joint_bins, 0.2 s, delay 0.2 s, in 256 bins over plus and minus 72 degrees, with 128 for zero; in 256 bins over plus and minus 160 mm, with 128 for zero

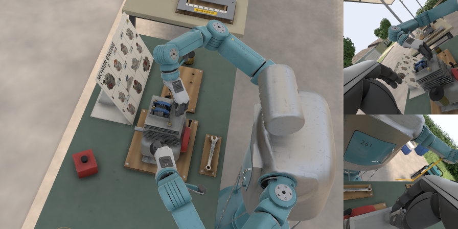R joints 118 31 -84 88 135 -88 -63, 459 -81 1031, 0 -1 -100, -59 81 -1, 5, tips 15 37 125, 22 57 126, 3 56 126. L joints 107 65 -55 105 124 -72 -20, 479 211 1127, 13 -32 -94, -35 87 -34, 82, tips 15 2 125, 21 -96 126, 4 -96 125. Torso joints 187. Base. Camera 459 779 2169, 1 -59 -81, -99 -14 9

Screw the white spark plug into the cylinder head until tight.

140 136 118 147 108 147 179 0 128 128 128 128 128 128 128 128 128 128 128 128 128 128 128 128 219 128 128 128 128 128 128 128 128 128 128 128 128 128
